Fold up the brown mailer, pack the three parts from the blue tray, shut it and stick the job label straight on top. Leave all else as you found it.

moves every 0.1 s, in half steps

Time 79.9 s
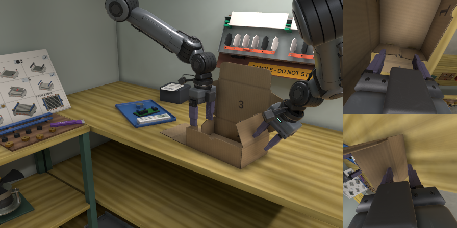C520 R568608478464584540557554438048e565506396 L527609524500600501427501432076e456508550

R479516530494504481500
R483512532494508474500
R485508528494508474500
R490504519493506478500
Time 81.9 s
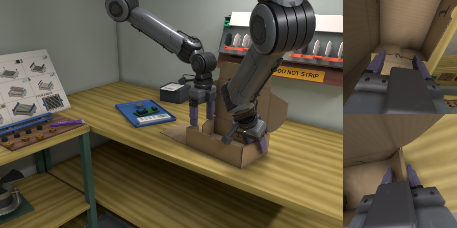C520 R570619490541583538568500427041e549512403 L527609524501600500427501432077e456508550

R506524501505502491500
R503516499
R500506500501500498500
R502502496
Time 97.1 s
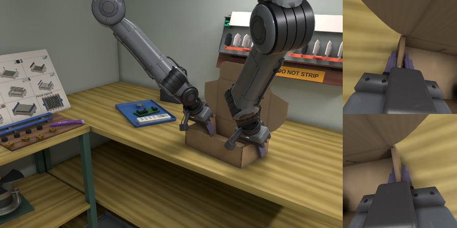C520 R572622488539584538568501427013e550512405 L535621530544581540569498428022e452509504

L494500506504500505490
L495500504504500505491
L496500503504500502492
L497502501502500501493
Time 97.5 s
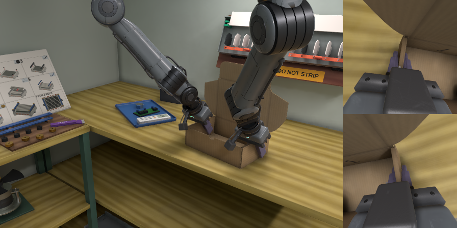C520 R572622488539584537568501427013e550512405 L534620531543581540569499428013e452509504

L500502500502500501493
L500502500502500501494
L500502500500500500494
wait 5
L500504500500500500508
L500510500
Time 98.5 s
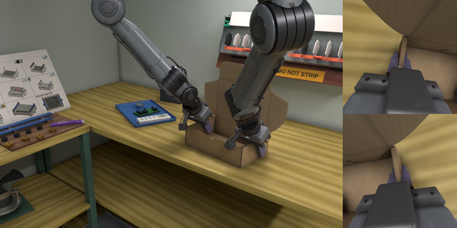C520 R572622488539584537568501427013e550512405 L534620531543581541569500428013e452509504

L500518500
L500526500
L500530500501500498500
L500534500
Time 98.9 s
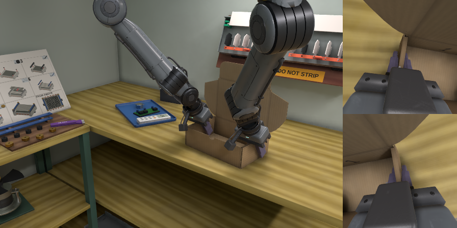C520 R572622488539584537568501427013e550512405 L534622531541582540569500428014e454510504

L501534503
R501500498500500500500 L501500498500500500500
L501500498500500500500
hold
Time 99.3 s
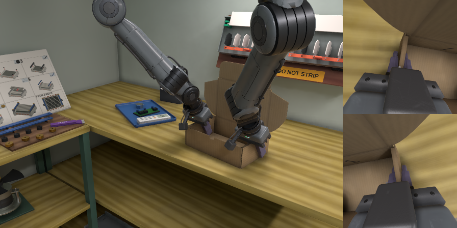C520 R572622488539585537569501427014e550513405 L533622530539584538569500428014e453510504

hold
hold
R500500500500500500517 L502500501504500497516
R500498500 L502498501
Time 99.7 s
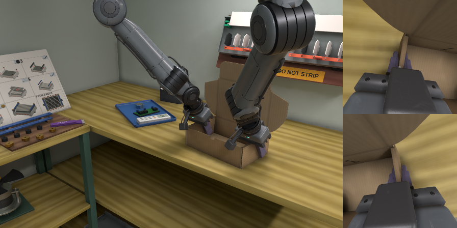C520 R572622488539584537569501427013e550512405 L533622530539584538569500428014e453510504

R500494500 L502494501502500496500
R498490499 L500488500
R495476497499500502500 L496478495500500500500
R492462494495500504500 L491462491495500504500
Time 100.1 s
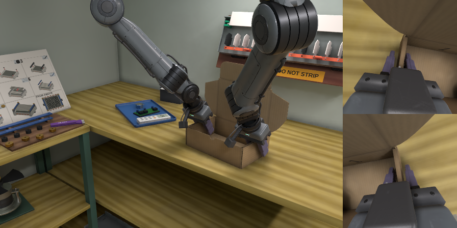C520 R572619488538585537568500427030e550512402 L533619530540584538569500428030e451509503

R492444494491498509500 L487446491491500509500
R494432494487496511503 L482432499488502514503
R500436491484492509500 L474434518485506519500
R504448488480486507503e528484477 L464442537487510520507
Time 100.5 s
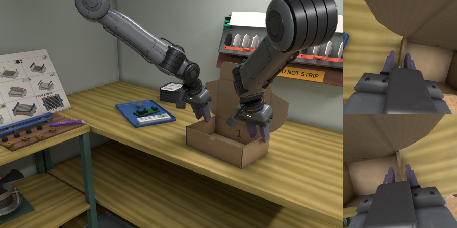C520 R570606486531590529571498430033e554509393 L529606530531591529568501426030e440505503

R508460486478478504500 L450462559491514518500
R511468479478474499503 L440484574492516514512
R511474476479472500500 L432496579496518512500
R511476476479470500503 L431502581498518508504
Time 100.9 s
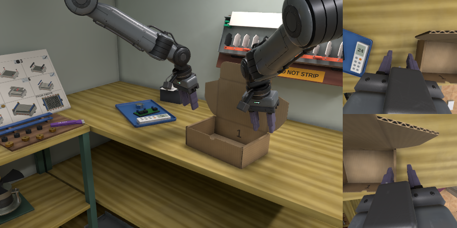C520 R572597482525595519583489445039e560506389 L516600545523595521558504419042e429501512

R513476475478470499500 L433504582498518508500
R511474476478470499503 L433504582498518508504
R511474476479470498500 L431504581497518510500
R512476477479472498500 L431504581497520510505
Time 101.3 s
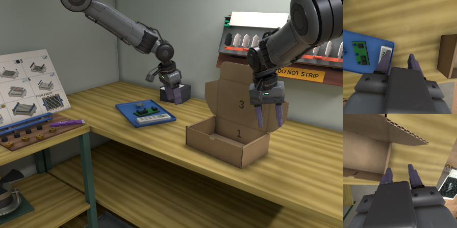C520 R575592476523597509593481469045e562504387 L501601564519597516546506411050e423498521

R519476481481470501500 L431504581498520508500
R524478485486468506500 L431504581500518509504
R530482487488468509500 L432504579499518511500
R536484492490468510500 L434504580497520510500
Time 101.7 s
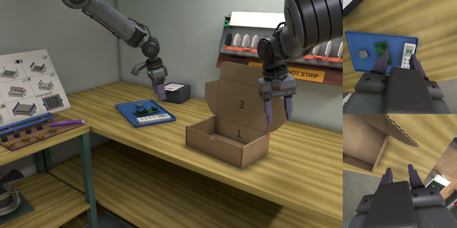C520 R580586472519598503598482494045e558506388 L486602582514598513532508405059e420495533

R538484493492466511500 L432508584495520509500
R535484489492466511500e486514534 L432514579494518511500
R535484489493466510500e496512541 L436524577492516514500
R537484495493466510500e500512550 L440530574490518515500
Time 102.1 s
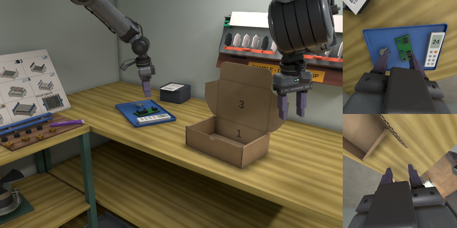C520 R588583470510599501597490521045e554509395 L471605600508599507517506402059e423493548

R528488506494466511500 L451526562492514511500
R517492518497464510500 L462518545494510508500
R515494524498464508500 L479512523
R513494530500466509500e524500549 L494504508499502502500
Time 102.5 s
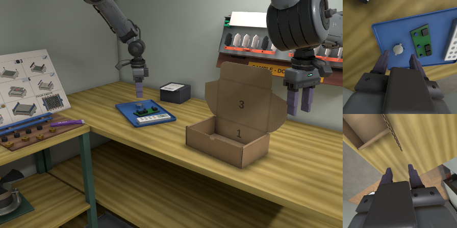C520 R593581474503600500588497547045e558510406 L463609610502600501509501400059e430492559

R512496533500466509500e486510565
R508498532500468509500e454514573
R501500523501474507500e463510557
R502500513500482504500e482504533
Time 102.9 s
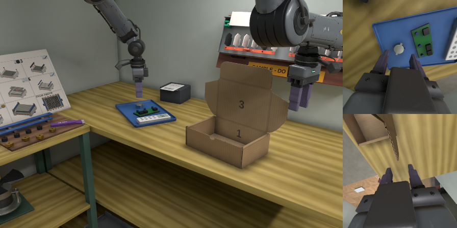C520 R595580480496600501575502566045e553512419 L462609611502600501508501400059e430492559

L502502496
hold
hold
R500500500
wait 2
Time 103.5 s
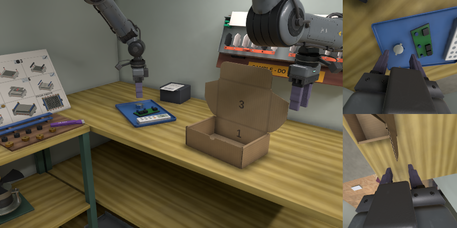C520 R595580481495600500572503569045e552512421 L462610610502600501509501400059e430493559

R501500503
hold
hold
R500500500
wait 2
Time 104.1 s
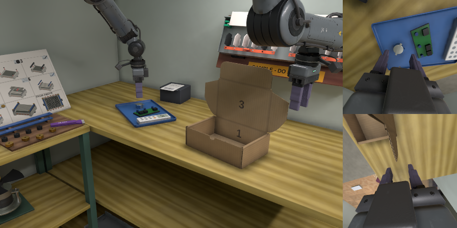C520 R596580481495600500572503569045e552512422 L463610610502600501509501400059e430493559

L500508500499500502500
L500518500499502502500
L501530503499504502500
R500500500 L498540504499504502500
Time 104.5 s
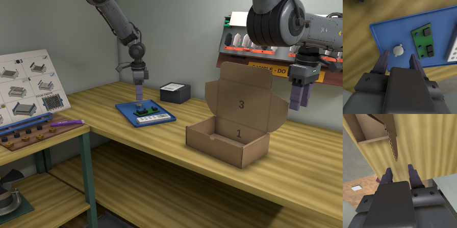C520 R596580481495600500572503569045e552512422 L462613610501600501507501400059e433494561

L498544504499502502500
L499542502
L499534502
L500524500
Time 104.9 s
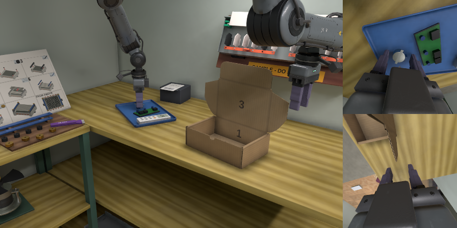C520 R596580481495600500572503569045e552512422 L462622611500600500506500400059e443497563

L500514500
L500506500
hold
hold
L500500500500500500470
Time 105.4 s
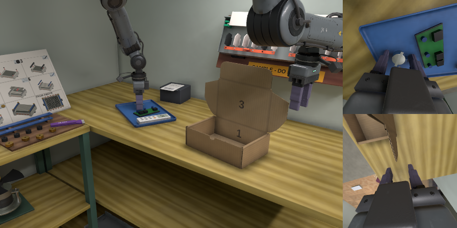C520 R596580481495600500572503569045e552512422 L462624611500600500506500400059e445498564

hold
hold
hold
hold
hold
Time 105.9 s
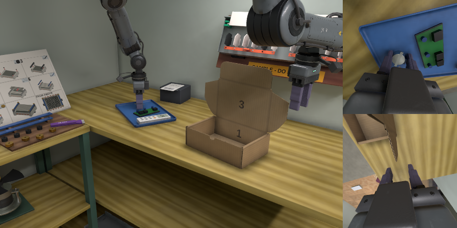C520 R596580481495600500572503569045e552512422 L462624611500600500506500400039e445498564

hold
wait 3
L500486500
L501468498
L508450486500498500500
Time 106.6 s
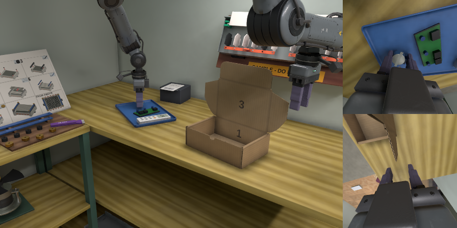C520 R596580481495600500572503569045e552512422 L462621611500600500506500400039e441497563

L521438470500496500500
L534434453500494500500
L547438439498490499500
L553448426498488499500
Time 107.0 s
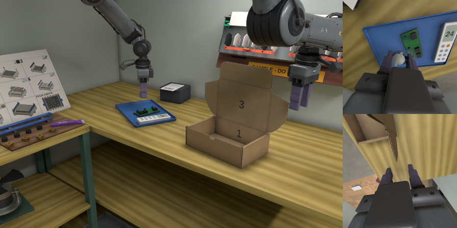C520 R596580481495600500572503569045e552512422 L469607601500600501511501401039e428493555

L556460421498490499500
L561476417498490499500
L564490414496488498500
L565498412496488498500
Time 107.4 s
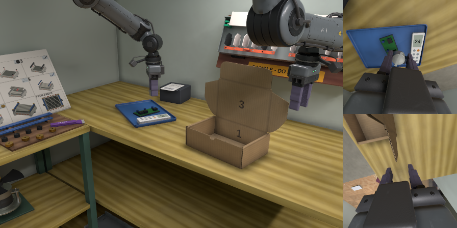C520 R596580481495600500572503569045e552512422 L482601583500600499520499402039e425496545

L564500414496490498500
L564500414498490499500
L565500412498490499500
L563500411496490498500
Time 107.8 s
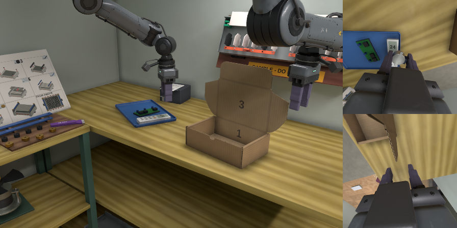C520 R596580481495600500572503569045e552512422 L496601563501600498528497404039e429501535

L562498413496490498500
L562498413499490497500
L564498414499490497500
L564500414496490498500
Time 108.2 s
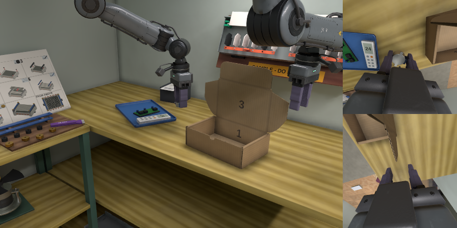C520 R596580481495600500572503569045e552512422 L510600544503600496535495406039e433504528

L565500412496490498500
L563498411498488499500
L562498413498488499500
L562498415496490498500
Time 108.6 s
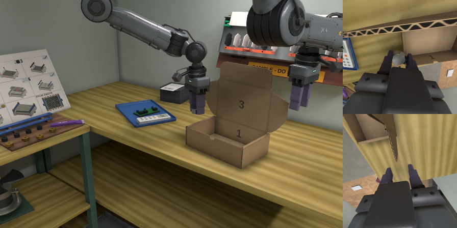C520 R596580481495600500572503569045e552512422 L525600525504600495543493410039e441508525

L562498413497490496500
L562500413499490497500
L562500413498490499500
L564500414496490498500
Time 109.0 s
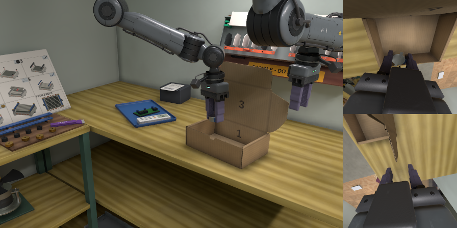C520 R596580481495600500572503569045e552512422 L538600505506600494550492414039e453511523

L562504415496492498500
L554514425498494499500
L547526437500496500500
L531544460500496500500
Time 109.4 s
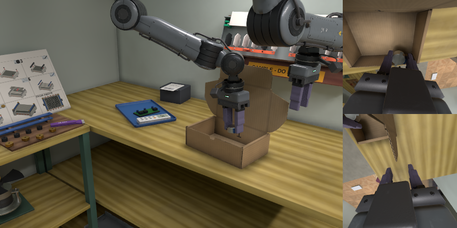C520 R596580481495600500573503569045e552512422 L551604488507600493554490417039e467514517

L512560482
L501570494498500499500
L500572500
L500558500
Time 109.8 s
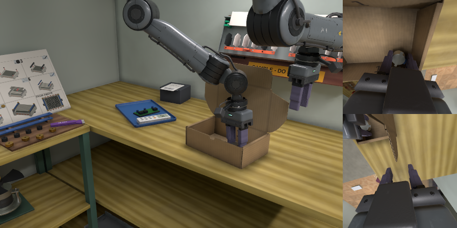C520 R596580481495600500572503569045e552512422 L552619486507599492555490417039e477513513

L500540500
L500522500
L499510502500500500510
hold
